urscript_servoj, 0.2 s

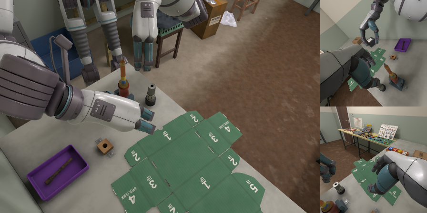R joints 59 25 -16 90 72 -89 -2, 750 -135 1038, -27 40 -88, 78 63 5, 50, tips 21 23 153, 30 93 155, 6 93 155. L joints 55 21 -41 130 26 -102 39, 576 -27 1042, 3 -7 -100, -94 34 -5, 53, tips 21 -21 153, 30 -94 154, 6 -94 154. Torso joints 510. Base. Camera 999 -250 1491, -44 35 -83, 49 86 11
servoj([1.0256, 0.4423, -0.2826, 1.5776, 1.2501, -1.5453, -0.0346]) # right
rq_move(148) # right
set_thumb([0.021, 0.023, 0.153]) # right
set_index([0.030, 0.093, 0.155]) # right
set_middle([0.006, 0.093, 0.155]) # right
servoj([0.9664, 0.3638, -0.7153, 2.2640, 0.4597, -1.7850, 0.6812]) # left
rq_move(142) # left
set_thumb([0.021, -0.021, 0.153]) # left
set_index([0.030, -0.094, 0.154]) # left
set_middle([0.006, -0.094, 0.154]) # left
set_torso([0.510])
set_base([0.000, 0.000, 0.0000])

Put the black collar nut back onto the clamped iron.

rq_move(147) # right
set_index([0.030, 0.094, 0.154]) # right
servoj([0.8920, 0.4016, -0.6307, 2.2697, 0.4924, -1.7154, 0.7127]) # left
rq_move(102) # left
set_thumb([0.021, -0.010, 0.153]) # left
set_index([0.030, -0.105, 0.154]) # left
set_middle([0.006, -0.105, 0.154]) # left
set_base([0.000, 0.000, 0.0001])
